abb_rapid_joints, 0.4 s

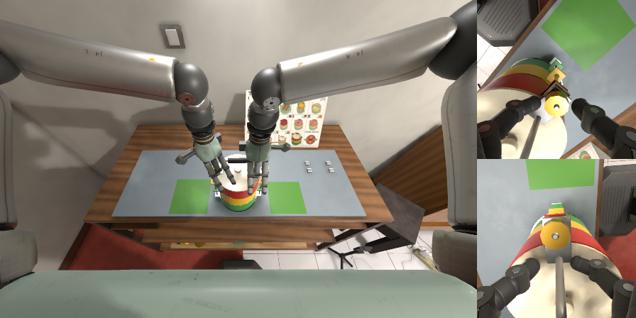R joints 116 19 -114 113 -66 16 1, 460 -58 222, 1 1 -100, -100 -1 -1, 32, tips 0 -27 144, 23 97 134, 0 23 145, -23 100 131. L joints 116 25 -113 116 -70 16 38, 454 97 231, 0 0 -100, 78 63 0, 33, tips 0 26 145, 23 -98 133, 0 -25 146, -23 -100 131. Torso joints 798. Base. Head 0 52. Camera 128 0 698, 61 0 -79, 0 -100 0
T_ROB_R: MoveAbsJ [115.7,19.0,-114.3,112.8,-65.9,15.9,1.4], vmax, fine, tool0;
T_ROB_R: g_MoveTo 32.0;
T_ROB_R: Set_thumb [0.0,-27.2,143.5];
T_ROB_R: Set_index [23.0,96.8,134.2];
T_ROB_R: Set_middle [0.0,22.5,144.8];
T_ROB_R: Set_ring [-23.0,100.5,131.2];
T_ROB_L: MoveAbsJ [116.1,25.0,-113.2,116.2,-69.5,15.9,38.2], vmax, fine, tool0;
T_ROB_L: g_MoveTo 32.5;
T_ROB_L: Set_thumb [0.0,25.7,144.5];
T_ROB_L: Set_index [23.0,-98.4,132.8];
T_ROB_L: Set_middle [0.0,-24.5,146.2];
T_ROB_L: Set_ring [-23.0,-100.2,131.3];
Set_torso [798.3];
Set_base [0.0,0.0,0.0];
Set_head [-0.1,52.0];

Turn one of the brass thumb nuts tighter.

T_ROB_R: MoveAbsJ [114.7,18.7,-115.0,112.2,-65.5,15.9,0.9], vmax, fine, tool0;
T_ROB_R: g_MoveTo 36.0;
T_ROB_R: Set_thumb [0.0,-27.4,144.6];
T_ROB_R: Set_index [23.0,100.8,130.4];
T_ROB_R: Set_middle [0.0,25.2,146.6];
T_ROB_R: Set_ring [-23.0,100.7,131.1];
T_ROB_L: MoveAbsJ [116.1,25.0,-113.2,116.0,-69.6,16.0,38.0], vmax, fine, tool0;
T_ROB_L: g_MoveTo 9.5;
T_ROB_L: Set_thumb [0.0,20.1,144.2];
T_ROB_L: Set_index [23.0,-102.6,128.8];
T_ROB_L: Set_middle [0.0,-14.6,145.4];
T_ROB_L: Set_ring [-23.0,-103.1,128.6];
Set_torso [797.5];
Set_head [0.0,52.0];
